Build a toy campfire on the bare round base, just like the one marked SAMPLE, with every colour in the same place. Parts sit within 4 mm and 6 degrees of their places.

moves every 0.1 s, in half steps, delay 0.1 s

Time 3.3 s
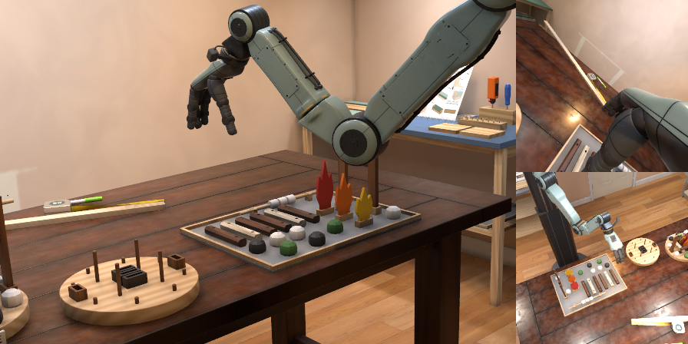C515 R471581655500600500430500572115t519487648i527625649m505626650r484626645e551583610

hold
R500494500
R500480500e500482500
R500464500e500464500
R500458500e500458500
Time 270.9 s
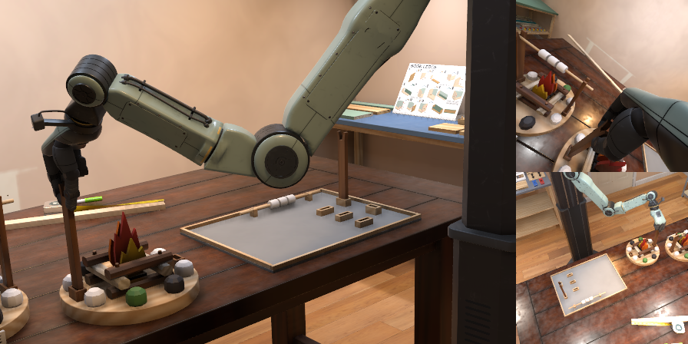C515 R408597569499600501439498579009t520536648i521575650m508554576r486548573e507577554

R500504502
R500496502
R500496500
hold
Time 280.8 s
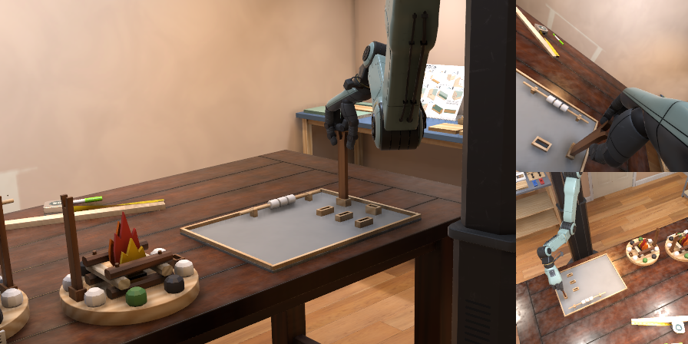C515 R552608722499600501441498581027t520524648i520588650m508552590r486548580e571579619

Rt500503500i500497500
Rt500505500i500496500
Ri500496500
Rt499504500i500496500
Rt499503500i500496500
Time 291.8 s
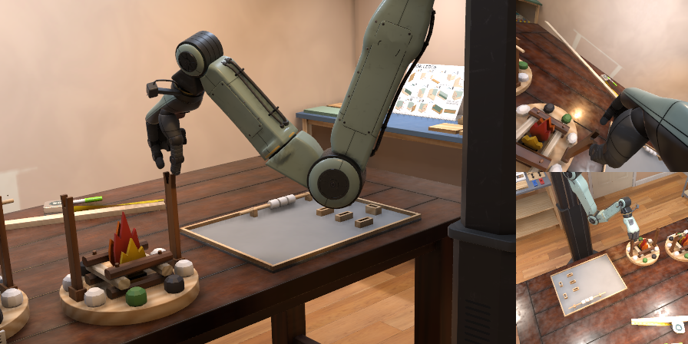C515 R451590605499600501442498581027t519524648i520588650m508553590r486549579e534592568

hold
R507484518t501501501i500498500
R519470539t500504501i500494500
R530486564t500505500
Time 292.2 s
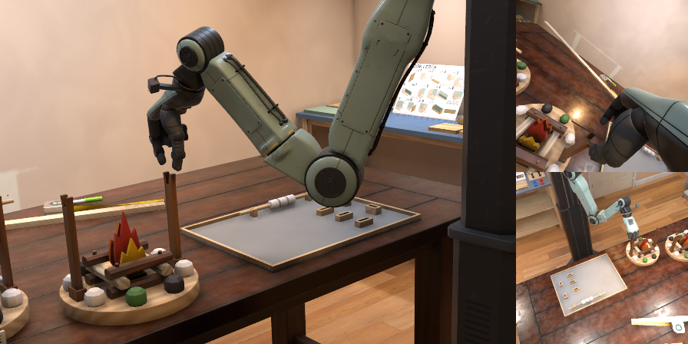C515 R452588608499600501442498581026t520525649i520587650m508553590r486549579e533591568

R542512585t500506500i500495500
R546528593t500506499i500494499m500500499
R546534591t500501500i500499500m499500500
R544538589t499500500
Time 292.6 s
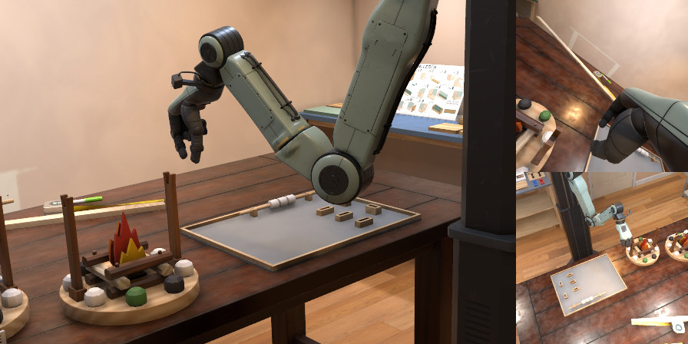C515 R461591626499600500442499581015t520532649i520580650m508552589r486549579e538592574

R542538589t500499500
R544538589
R544538591
R544536591502500500500
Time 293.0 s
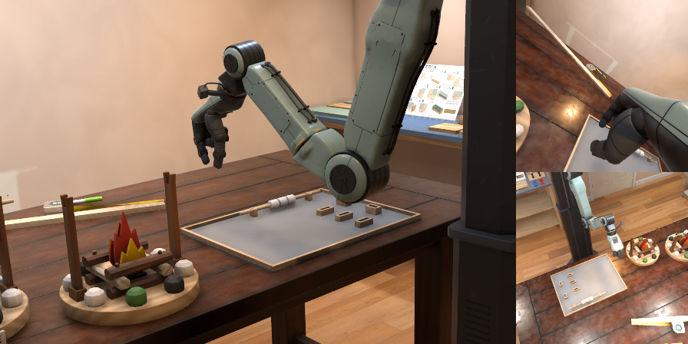C515 R471599646499600500442499581017t519531649i520581650m507553590r486549579e545594579

R544536589
R544538589
R544538589502500500500
R542536591
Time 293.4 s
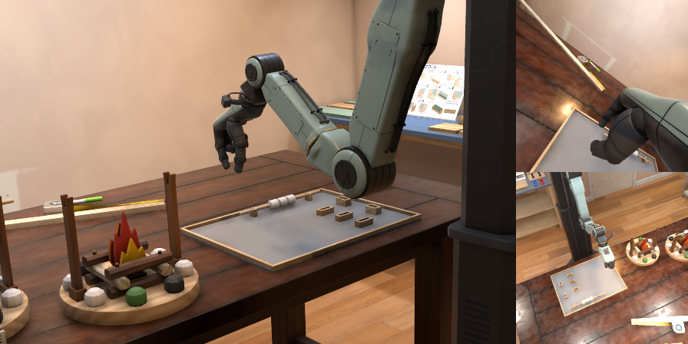C515 R482608666499600500442499581017t519531648i520581650m507553590r486549579e549593584

R542536591
R544538591502500500500
R544538589
R542536589
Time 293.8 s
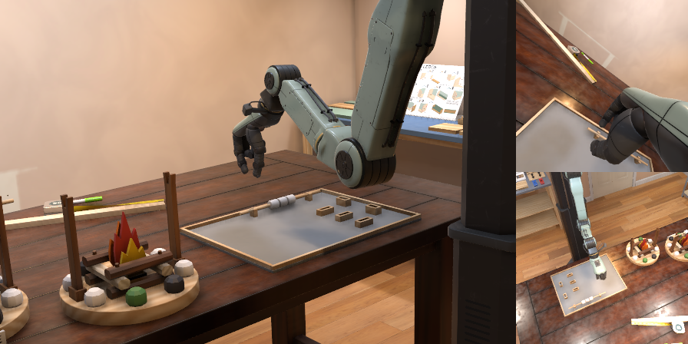C515 R492616686500600500441500581017t519531648i520581650m507553590r486549579e550591593

R542536589502500500500
R542538591
R542540589
R540548585
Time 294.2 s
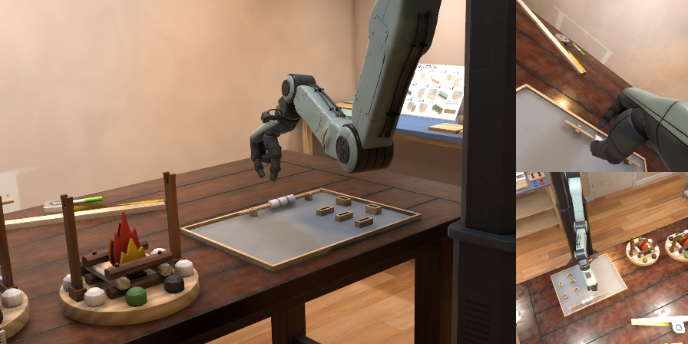C515 R502625706500600500441500581017t519531648i520581650m507553590r486549579e552586604

R535554576502500500500
R524554553
R512546527
R505528510
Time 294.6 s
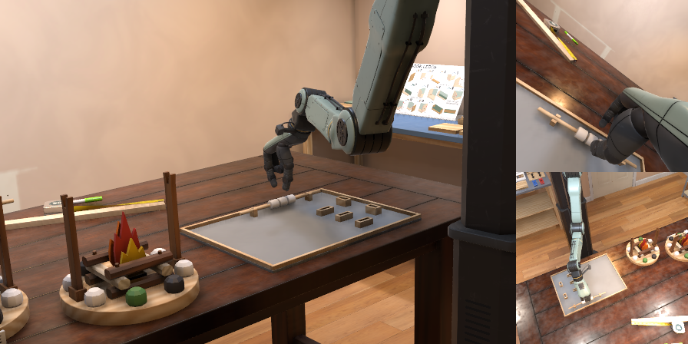C515 R509636721500600499441500581017t519531648i520581650m507553590r486549579e553580616

hold
hold
hold
hold
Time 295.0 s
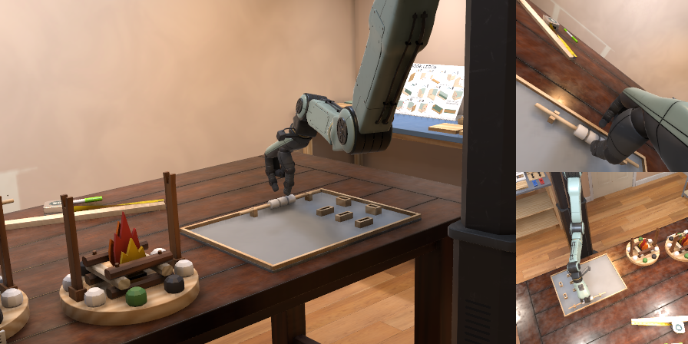C515 R510638721500600500441499581017t519531648i520581650m507553590r486549579e554580616

R498520500
R498538498
R498538498
R500528500500500498500
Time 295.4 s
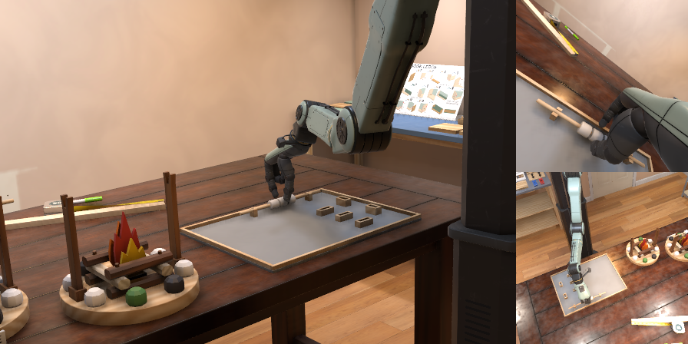C515 R510643721500600500441500581017t519531648i520581650m507553590r486549579e553579617

R500516500
R500504500500500500500
hold
hold
Rt500501500i500498500
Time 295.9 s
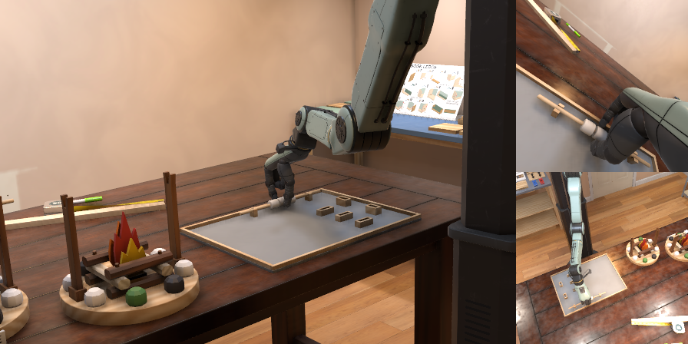C515 R509647721500600500441500581017t519531648i520581650m507553590r486549579e553579617

Rt500505500i501494500
hold
Rt500504500i501494500
Rt500499500i500494500
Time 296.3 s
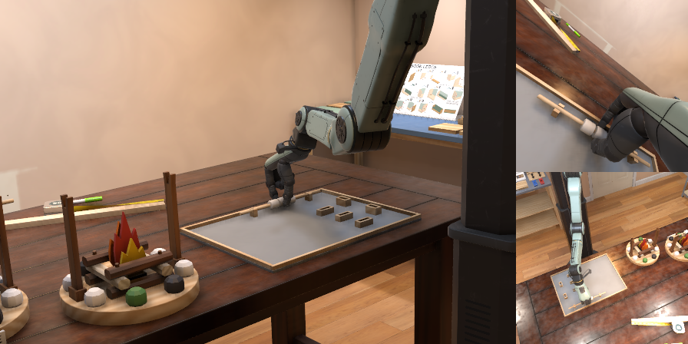C515 R509647721500600500441500581011t520535649i521576650m507552590r486549579e553579617

Rt500503499i500496499
Rt501510497i501490496m501500497r500500498
Rt501518495i502485494m501500496r500500496
Rt502518495i503484495
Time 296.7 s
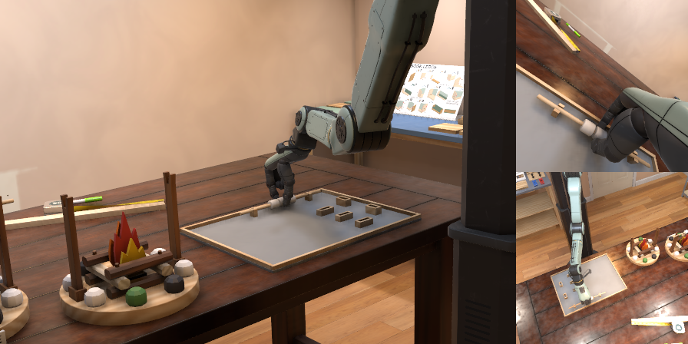C515 R509647721500600500441500581009t520535648i521574650m508553588r486549578e553579617

R500494500m500500496r500500497
R500488500m500500496r500500497
R500482500m500500496r500500497
R500474498m500500496r500501497
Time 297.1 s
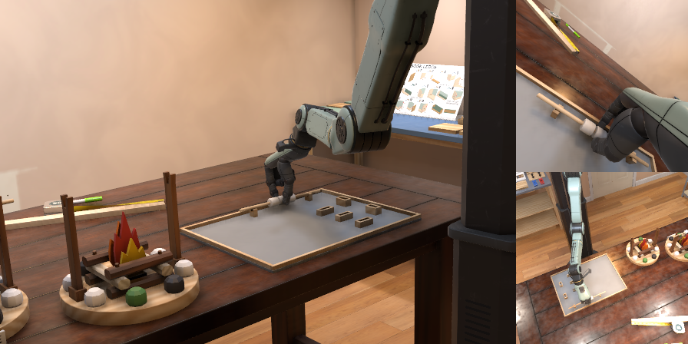C515 R509645721500600500441500581008t520536648i522574650m508553583r486549574e553579617

R498448494m500500496r500501497
R493420490
R484408477m500500497r500501497
R477408461
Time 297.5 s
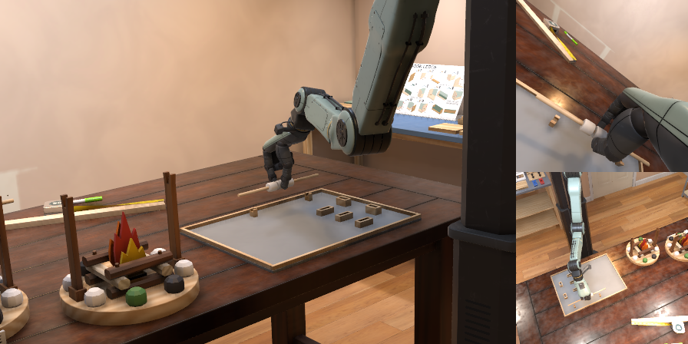C515 R508631720500600501441500581008t520536648i522574650m508553579r486550570e553580615

R468418446m500501498r500501498
R462428436
R457442425
R452450419
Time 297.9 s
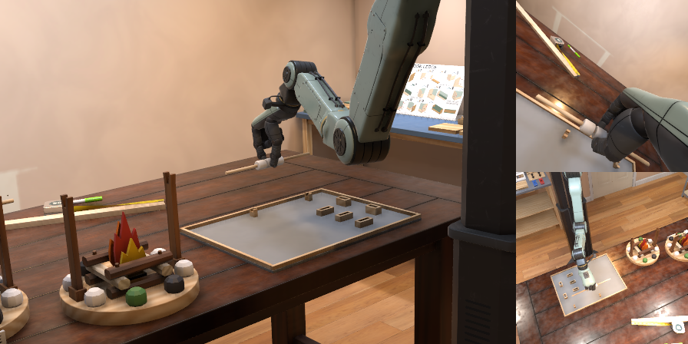C515 R501614707500600501441499581009t520536648i522574650m508554576r486551568e551583609

R450462413
R448470411
R448476411
R448478409
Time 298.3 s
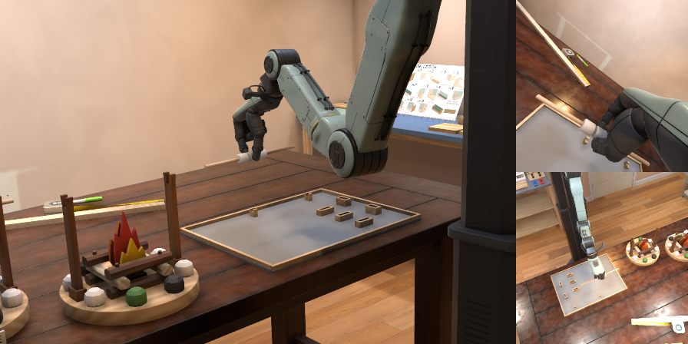C515 R490606688500600501441499581009t520536648i522574650m508554576r486551568e548588600

R446478409
R446478409
R448480409
R448480409
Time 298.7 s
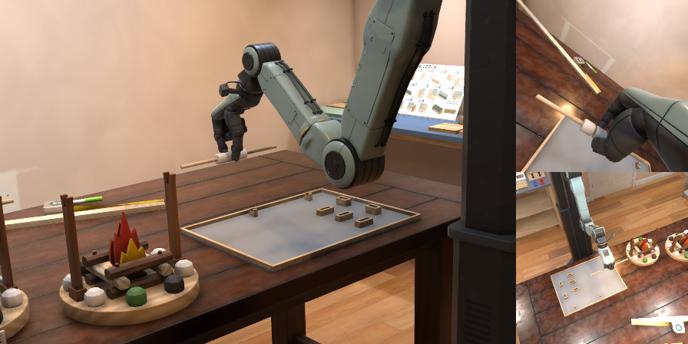C515 R478601668500600501441500581009t520536648i522574650m508554576r486551568e545590591

R448478409
R448478409
R448478409
R448478411
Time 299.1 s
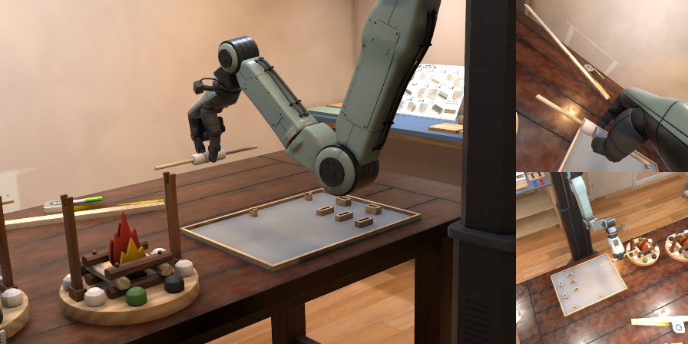C515 R466596648500600501441500581009t520536648i522574650m508554576r486551568e541591584

R448478411
R448478411
R448478411
R448478411
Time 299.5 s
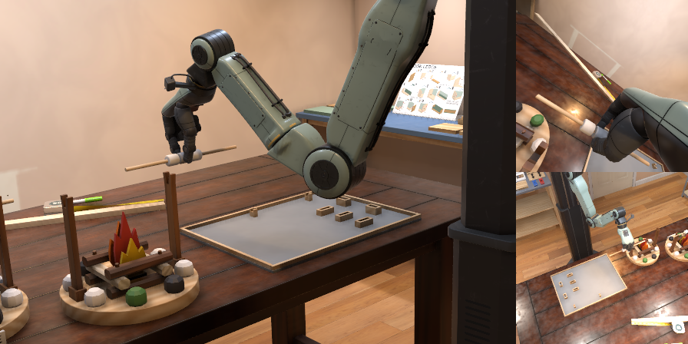C515 R456592631501600501441500581009t520536648i522574650m508554576r486551568e534590578

R450478411
R450478411
R448478409
R448482409
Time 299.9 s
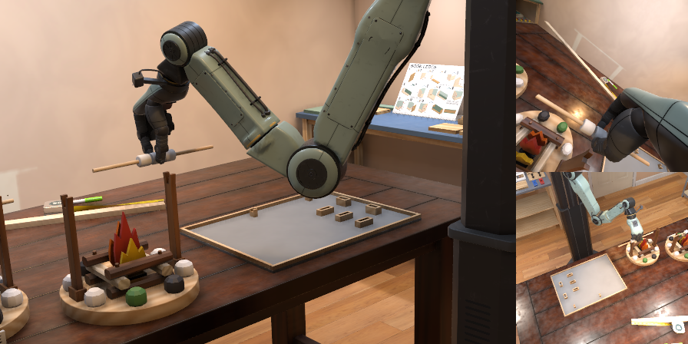C515 R442586609501600500441500581009t520536648i522574650m508554576r486551568e526588572

R448488411
R452500417
R466518438
R480530465
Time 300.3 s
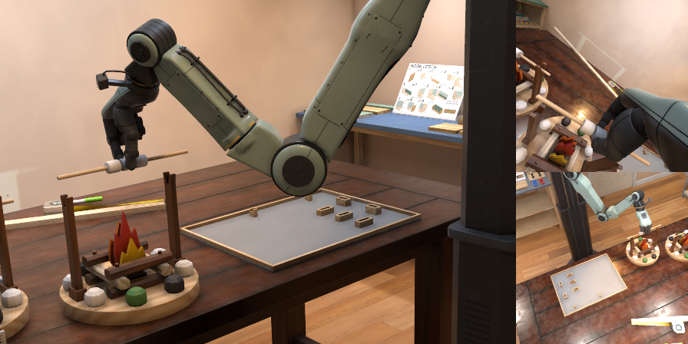C515 R431585590501600500441500581009t520536648i522574650m508554576r486551568e517584564

R493522486
hold
hold
hold
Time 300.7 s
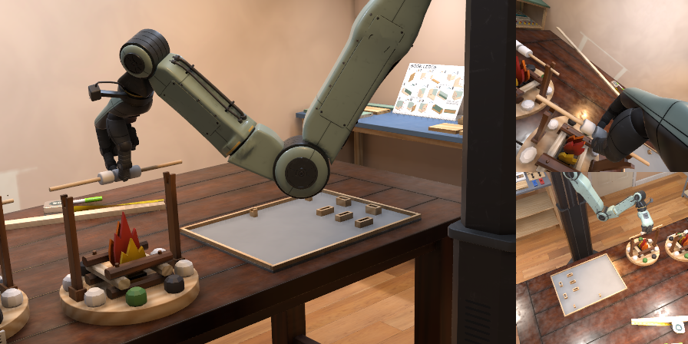C515 R429589587501600500441500581009t520536648i522574650m508554576r486551568e518585562

R500500500
Rt503516495i502484494r500499503
hold
Rr500499503
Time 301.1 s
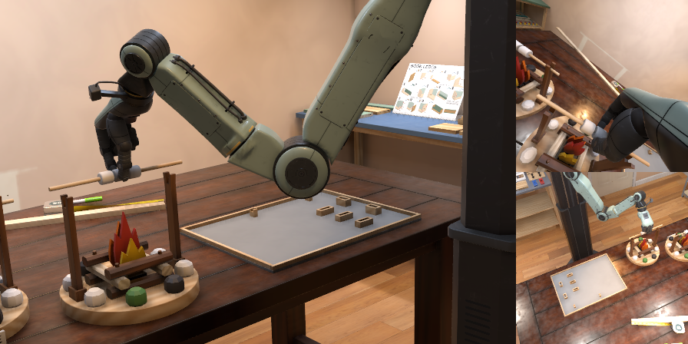C515 R429589587501600500441500581009t520536648i522574650m508554576r486550569e518585562

Rt502516496r500499502
Rr500498502
hold
hold
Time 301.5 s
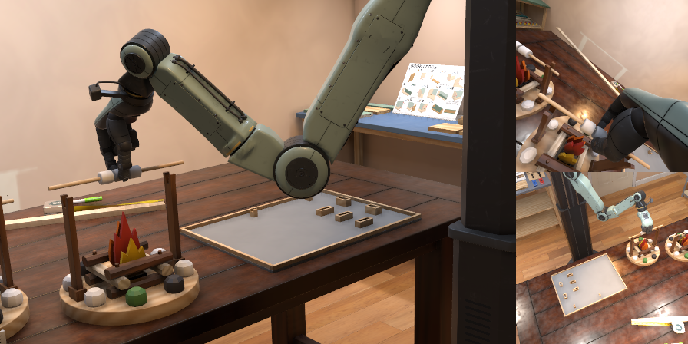C515 R429589587501600500441500581009t521536648i522573650m508554576r486548572e518585562

hold
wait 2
R500512500500498500500
R498522502502496500500
R500522502
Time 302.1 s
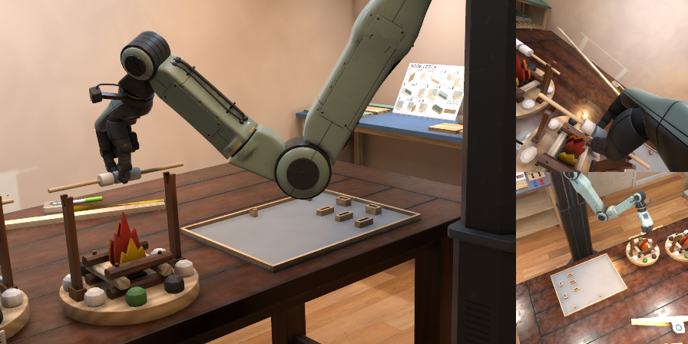C515 R429591587501600500440500580009t521536648i522573650m508554576r486548573e518585562

R500520500500498500500
R500520500
R500518500
R500518500
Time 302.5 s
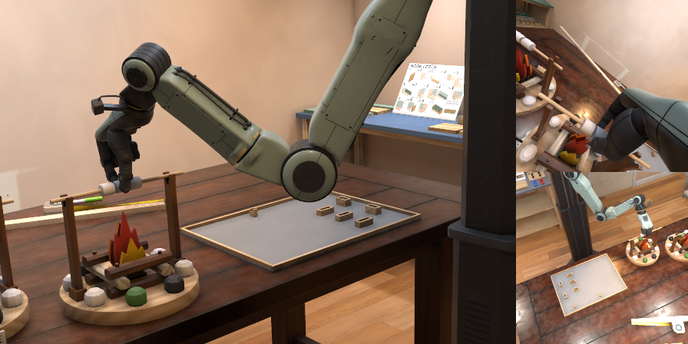C515 R429595587501600501439500579009t521536648i522573650m508554576r486548573e521586562

R500518500
hold
R502502500
hold
